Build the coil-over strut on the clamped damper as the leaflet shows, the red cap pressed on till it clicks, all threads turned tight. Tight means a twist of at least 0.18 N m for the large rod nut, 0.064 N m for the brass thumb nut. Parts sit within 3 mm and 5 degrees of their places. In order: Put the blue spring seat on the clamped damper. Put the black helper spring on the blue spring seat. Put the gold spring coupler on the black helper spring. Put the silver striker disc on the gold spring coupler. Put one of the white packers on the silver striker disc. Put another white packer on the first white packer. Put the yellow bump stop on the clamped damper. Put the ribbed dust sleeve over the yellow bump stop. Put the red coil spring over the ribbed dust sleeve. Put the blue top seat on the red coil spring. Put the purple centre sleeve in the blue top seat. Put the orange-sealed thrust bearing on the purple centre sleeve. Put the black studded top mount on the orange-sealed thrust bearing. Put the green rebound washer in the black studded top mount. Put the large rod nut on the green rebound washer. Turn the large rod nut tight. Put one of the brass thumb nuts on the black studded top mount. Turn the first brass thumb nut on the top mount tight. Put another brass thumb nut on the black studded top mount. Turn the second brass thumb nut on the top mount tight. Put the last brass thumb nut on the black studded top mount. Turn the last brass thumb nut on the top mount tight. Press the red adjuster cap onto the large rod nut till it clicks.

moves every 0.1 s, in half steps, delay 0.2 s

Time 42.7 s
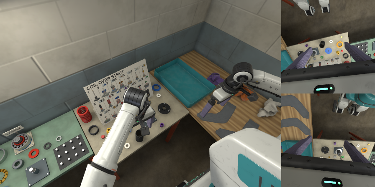C552 R599659351500600500413500450128e666604320 L501656318500600500414500450128e477603248

hold
B504500500
B513500500
B526500500
B538500500
B548500500
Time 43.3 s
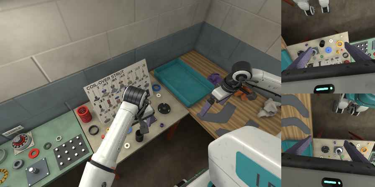C552 R598659354500600500413500450128e665604322 L500656321500600501413500450128e476603250

B556500500
B561500501
B563500501
B562500500
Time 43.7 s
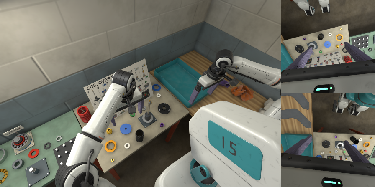C552 R586659373500600500413500450128e655604339 L488656340500600500414500450128e466603267

B558500500
B552500500
B544500500
B533500500
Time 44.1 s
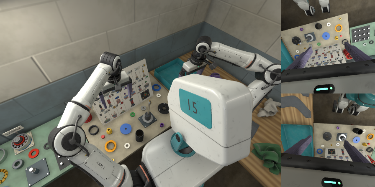C552 R573659397500600500414500450128e642604363 L475657363500600500414500450128e453603291

B520500500
B508500500
hold
hold
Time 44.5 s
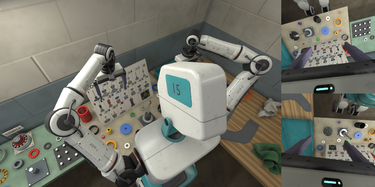C552 R566660408500600500414500450128e634604376 L468657375500600500414500450128e445603304

hold
hold
hold
hold
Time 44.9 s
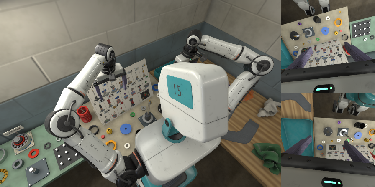C552 R567659407500600500414500450128e634604376 L469656374500600500414500450128e445603304

E500502
E499515
E498535
E497548
E497542
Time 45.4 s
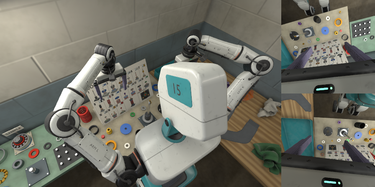C552 R566659407500600500414500450128e634604376 L469656374500600500414500450128e445603304

hold
hold
hold
hold
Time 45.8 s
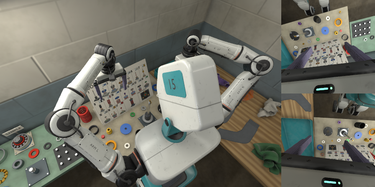C552 R566659407500600500414500450128e634604376 L469656374500600500414500450128e445603304

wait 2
R502502501500500500469 L498504499500498500464
R516514510502506501500 L487518493496490499500
R531530520504512501500 L477534488493480495500
R553548531507516505500 L473540486492476493500
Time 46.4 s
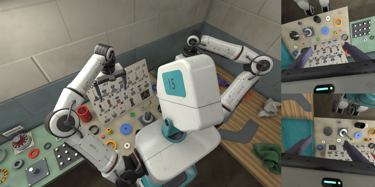C552 R567660408500600500413500450128e634604376 L468657374500600500414500448128e445603304

R568560541509522503500 L475540487492476493500
R575566546509526503500 L479532488493482495500
R575568546510528501500 L480528491495484496500
R573570547508528501500 L469542487494478494500e481514489
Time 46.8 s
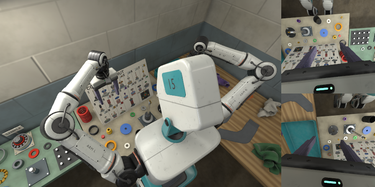C552 R579671415497600506407500463097e645613376 L463666371505600494424500434092e440607303

R573572547508532501500 L456560480491468490500
R570574548506536500500 L444572478489460488500
R567574549503538497500e526584505 L438578476488458485500e446560479
R563576550501542496500e515558501 L438580476491458484500e445568474
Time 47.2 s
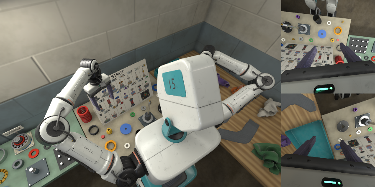C552 R595687425497599512401499485097e657632377 L455676367513599490439500421092e435611300

R557576548499546497500 L438582478491458482500e449574471
R546566539496544499500 L440582479493460483500e454574469
R532552530494536500500 L439582481495460483500e459576466
R516534521494526500500 L442584484496460482500
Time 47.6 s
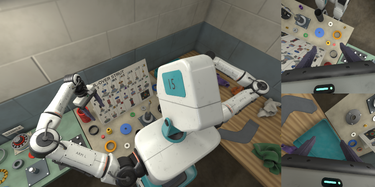C552 R607703436501599511401499517097e661646378 L441694362529595490467500405092e424625295

R507520515496518501500e492514516 L443584486498460480500
R505524515496522501500e492492512 L448580490500460481500e480562472
R502532518492530504500e486474516 L450578491500462483500e485560476
R492540523487540508500e472452524 L453584496502462484500
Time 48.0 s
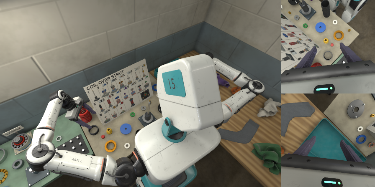C552 R610710440502600506407500536097e660651381 L429712359545589499497500400092e416640288

R482544528483548511500e460444535 L455590501504460482500
R468542525482552515500 L461590503506460483500
R457538521481552517500 L469582504506462483500
R447532517482552521500 L481562506507472487500
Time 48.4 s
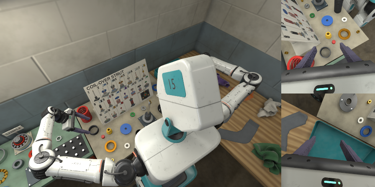C552 R608719445496600495423500563097e654641386 L419731358555582515527500404092e414653284

R439528517485552524500 L489540507505482493500
R435524517486550527500 L495534509504484495500
R429522515488550528500 L497542509505482493500
R422520517492550529500 L500548511505482493500
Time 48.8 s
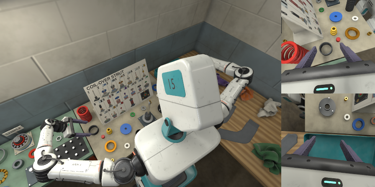C552 R596726449477596487453500588097e646639394 L415744360558576529545500411092e413661282

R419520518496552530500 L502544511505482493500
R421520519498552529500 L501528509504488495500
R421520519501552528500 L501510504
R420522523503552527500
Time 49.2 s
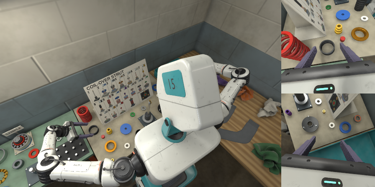C552 R579730453453588495491500600097e645643396 L415753362557572539556500417092e413667282

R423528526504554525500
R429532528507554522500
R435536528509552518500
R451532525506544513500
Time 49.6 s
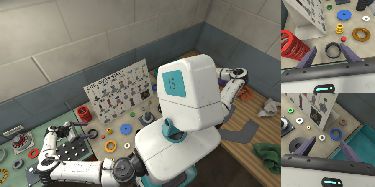C552 R562736459441578519531500595097e645645397 L415754362557572540557500418092e413668282

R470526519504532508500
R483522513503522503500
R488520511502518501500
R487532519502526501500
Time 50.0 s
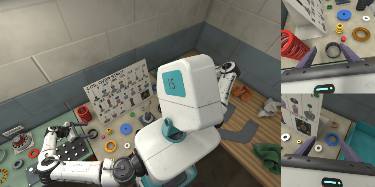C552 R553743464443572539557501582097e633640405 L415754362557572540557500418092e413668282

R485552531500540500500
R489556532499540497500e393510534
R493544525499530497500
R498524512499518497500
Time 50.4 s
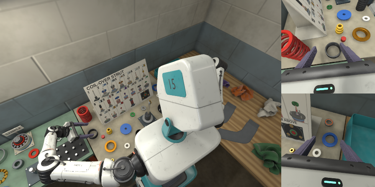C552 R549751469454572551575501566097e615637411 L415754362557572540557500418092e413668282

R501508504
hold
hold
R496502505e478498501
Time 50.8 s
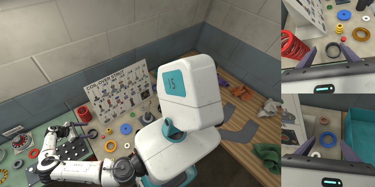C552 R549756472461573556582500557097e603639414 L415754362557572540557500418092e413668282

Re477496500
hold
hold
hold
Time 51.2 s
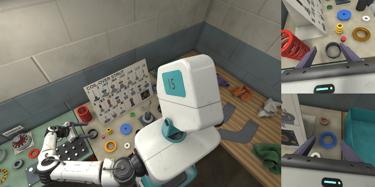C552 R549756473461573556582500557097e600639414 L415754362557572540557500418092e413668282

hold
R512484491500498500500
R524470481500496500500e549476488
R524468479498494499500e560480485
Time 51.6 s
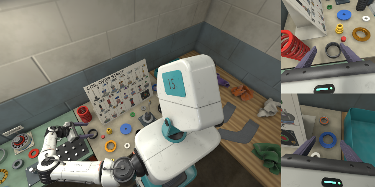C552 R549756472461573556582500558097e600639414 L415754362557572540557500418092e413668282

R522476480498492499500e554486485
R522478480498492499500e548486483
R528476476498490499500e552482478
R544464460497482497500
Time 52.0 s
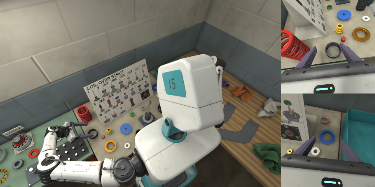C552 R554749468459574553579500561097e611635411 L415754362557572540557500418092e413668282

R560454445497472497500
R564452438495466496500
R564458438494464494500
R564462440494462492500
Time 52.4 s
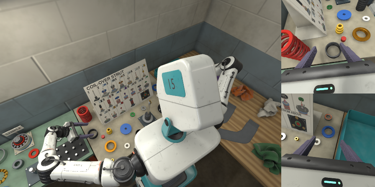C552 R565741458452576545568500573097e628629403 L415754362557572540557500418092e413668282

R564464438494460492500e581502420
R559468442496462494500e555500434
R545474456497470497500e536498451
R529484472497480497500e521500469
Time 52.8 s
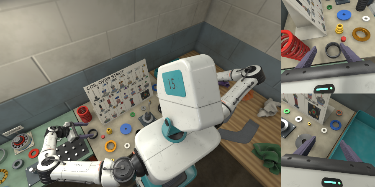C552 R578732445446579527544500590097e649629385 L415754362557572540557500418092e413668282

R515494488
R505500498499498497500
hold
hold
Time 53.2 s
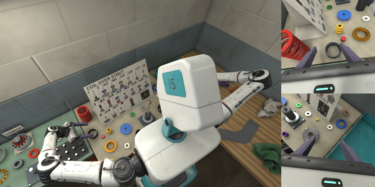C552 R583729440444580519533500594097e655629378 L415754362557572540557500418092e413668282

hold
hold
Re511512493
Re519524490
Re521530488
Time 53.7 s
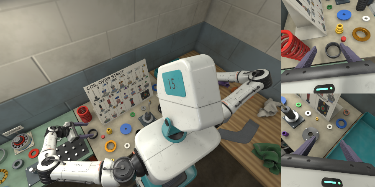C552 R583729440444581519533500594097e654628378 L415754362557572540557500418092e413668282

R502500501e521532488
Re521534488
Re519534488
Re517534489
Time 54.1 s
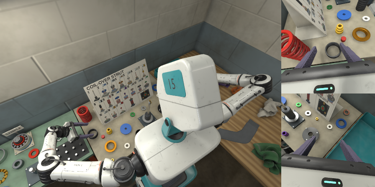C552 R583729440444581519533500594097e659635376 L415754362557572540557500418092e413668282

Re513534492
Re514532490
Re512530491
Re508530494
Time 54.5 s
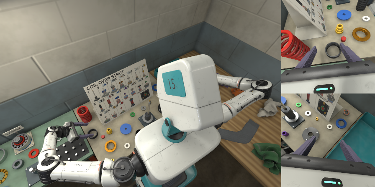C552 R583729440444581519533500595097e663642373 L415754362557572540557500418092e413668282

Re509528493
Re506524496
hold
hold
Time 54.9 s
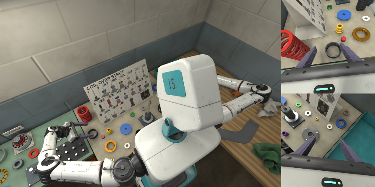C552 R583729440444581519533500595097e665649372 L415754362557572540557500418092e413668282

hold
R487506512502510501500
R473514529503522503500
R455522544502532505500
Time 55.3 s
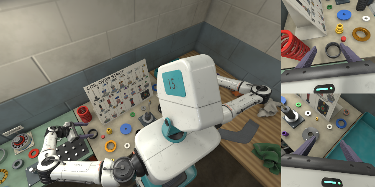C552 R583730440444581520534500594097e665650371 L415754362557572540557500418092e413668282

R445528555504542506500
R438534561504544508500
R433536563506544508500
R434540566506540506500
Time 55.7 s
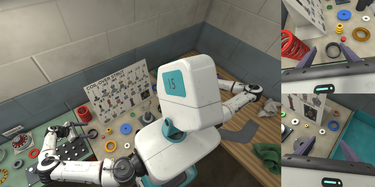C552 R573735450449578535557500582097e662656378 L415754362557572540557500418092e413668282

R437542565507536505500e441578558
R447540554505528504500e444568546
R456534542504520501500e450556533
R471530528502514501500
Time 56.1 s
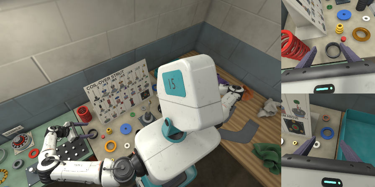C552 R559744464457575551577500564097e652673391 L415754362557572540557500418092e413668282

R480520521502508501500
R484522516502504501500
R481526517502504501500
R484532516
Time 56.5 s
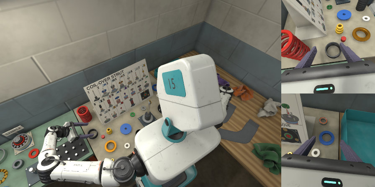C552 R553750470461574556582500557097e643683396 L415754362557572540557500418092e413668282

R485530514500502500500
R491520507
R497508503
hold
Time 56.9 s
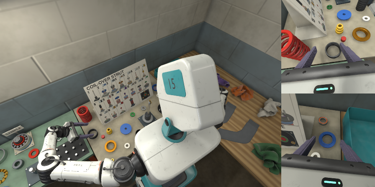C552 R549756473462573557583500555097e638688398 L415754362557572540557500418092e413668282

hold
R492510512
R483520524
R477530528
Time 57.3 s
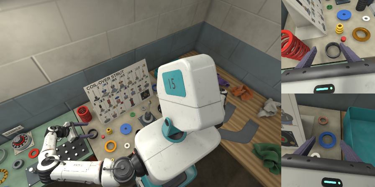C552 R549757473462573557583500555097e638689398 L415754362557572540557500418092e413668282

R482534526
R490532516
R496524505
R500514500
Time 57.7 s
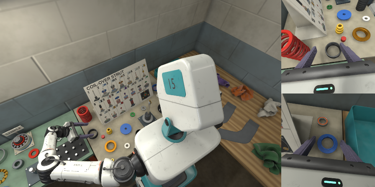C552 R545763479462573557583500555097e631693400 L415754362557572540557500418092e413668282

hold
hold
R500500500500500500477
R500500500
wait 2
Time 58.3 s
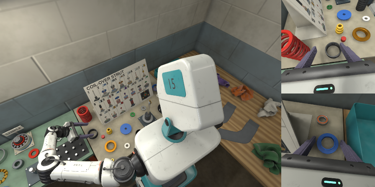C552 R545766479462573557583500555097e629695400 L415754362557572540557500418092e413668282

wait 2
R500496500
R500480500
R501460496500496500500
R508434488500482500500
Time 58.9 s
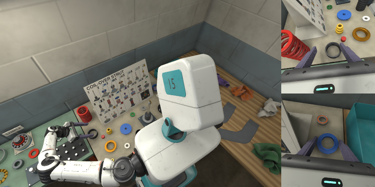C552 R544766479462573557583500555085e630695400 L415754362557572540557500418092e413668282

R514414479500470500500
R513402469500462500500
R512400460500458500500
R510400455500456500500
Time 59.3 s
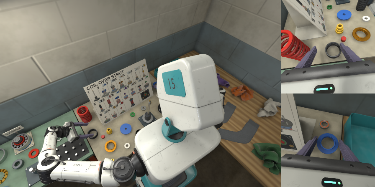C552 R546752477456573552576500565085e636687400 L415754362557572540557500418092e413668282

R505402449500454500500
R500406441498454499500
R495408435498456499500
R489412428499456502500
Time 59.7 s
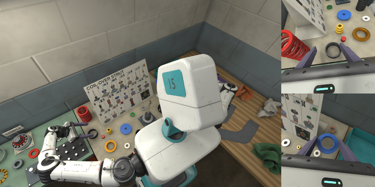C552 R548731467442573536552499585085e646674396 L415754362557572540557500418092e413668282

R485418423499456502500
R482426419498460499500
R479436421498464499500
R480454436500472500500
